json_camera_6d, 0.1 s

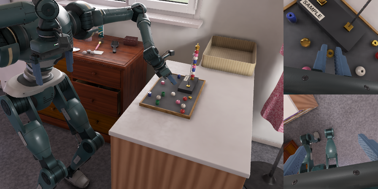R -278 -65 819, -5 85 52, -57 40 -72, 110. L 169 -70 1354, 60 62 52, 19 51 -84, 17. Base. Camera 685, 5 -85 -52
{"right": {"position": [-0.278, -0.065, 0.819], "rotation": [0.823, 0.330, -0.461, -0.565, 0.404, -0.719], "gripper": 0.110}, "left": {"position": [0.169, -0.070, 1.354], "rotation": [0.780, -0.597, -0.187, 0.193, 0.514, -0.836], "gripper": 0.017}, "base": [0.000, 0.000, 0.000]}

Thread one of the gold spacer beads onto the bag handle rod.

{"right": {"position": [-0.278, -0.065, 0.820], "rotation": [0.824, 0.330, -0.462, -0.565, 0.404, -0.719], "gripper": 0.110}, "left": {"position": [0.176, -0.112, 1.327], "rotation": [0.779, -0.598, -0.186, 0.195, 0.514, -0.836], "gripper": 0.000}, "base": [0.000, 0.000, 0.000]}
